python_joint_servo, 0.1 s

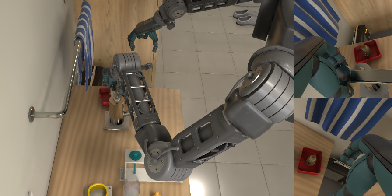R joints 35 59 -53 109 42 -54 34, 537 -262 233, -1 0 -100, 97 26 -1, 70, tips 15 4 125, 24 89 125, 6 89 125, -10 40 66. L joints 30 14 -48 93 24 -67 12, 535 -20 204, -1 1 -100, -80 60 1, 36, tips 15 -20 124, 24 -70 125, 7 -71 125, -10 -43 56. Torso joints 701. Base. Camera 60 919 1155, 26 -68 -68, -91 -40 5
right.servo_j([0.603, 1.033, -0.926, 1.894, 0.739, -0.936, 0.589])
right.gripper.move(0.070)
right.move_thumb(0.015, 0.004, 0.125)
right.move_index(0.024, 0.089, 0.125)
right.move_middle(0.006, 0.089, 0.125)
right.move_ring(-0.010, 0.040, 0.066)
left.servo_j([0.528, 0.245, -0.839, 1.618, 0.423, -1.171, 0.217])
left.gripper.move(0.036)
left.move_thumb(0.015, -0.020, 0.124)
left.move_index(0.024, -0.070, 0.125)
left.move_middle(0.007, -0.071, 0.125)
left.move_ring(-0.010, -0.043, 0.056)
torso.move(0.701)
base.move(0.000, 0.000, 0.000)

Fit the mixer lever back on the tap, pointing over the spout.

right.servo_j([0.600, 1.045, -0.923, 1.892, 0.756, -0.918, 0.571])
left.servo_j([0.566, 0.156, -0.865, 1.476, 0.409, -1.108, 0.198])
left.gripper.move(0.020)
left.move_thumb(0.018, -0.055, 0.112)
left.move_index(0.021, -0.051, 0.119)
left.move_middle(0.006, -0.056, 0.120)
left.move_ring(-0.010, -0.042, 0.056)
